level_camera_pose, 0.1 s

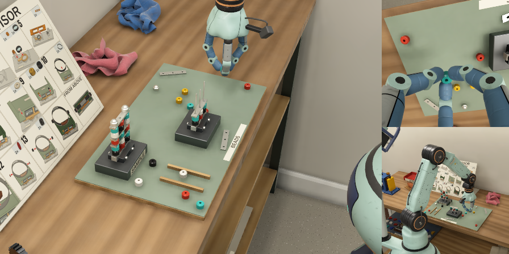R 102 711 1119, 1 100 0, -87 1 -49, 9, tips 0 -11 146, 11 6 146, -12 7 146. Base. Camera 815, 2 62 78, 100 -4 0
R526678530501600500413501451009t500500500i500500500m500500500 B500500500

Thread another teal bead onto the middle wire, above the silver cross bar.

R521670520501600500417501445000t500507496i490495495m510494494
